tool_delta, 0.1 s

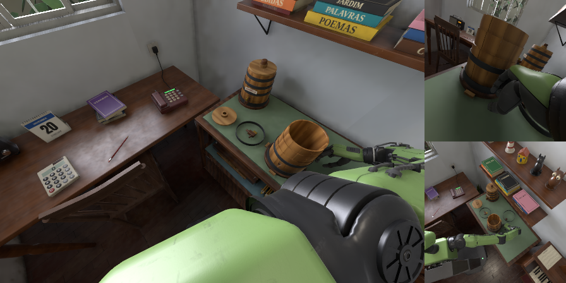R 498 610 283, -32 95 -2, -74 -24 63, 24, tips 15 27 125, 23 66 125, 6 67 125, -10 40 66. Base. Camera 1463, 0 84 54, 100 0 0

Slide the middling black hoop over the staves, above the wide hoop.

R454508495509486508501t500500500i500500500m500500500r500500500 B500500500
